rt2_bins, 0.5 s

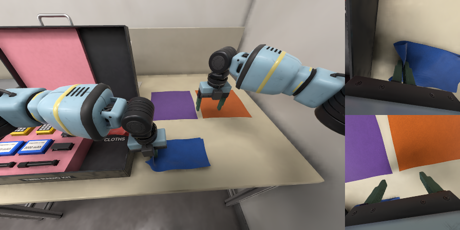R 612 -165 73, 0 0 -100, 6 -100 0, 89. L 417 71 14, 2 -5 -100, 11 -99 5, 5. Base. Head 0 45. Camera 217 0 421, 71 0 -71, 0 -100 0

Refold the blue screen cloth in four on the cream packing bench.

0 128 128 128 128 128 128 50 130 115 149 133 130 130 253 128 128 128 128 128
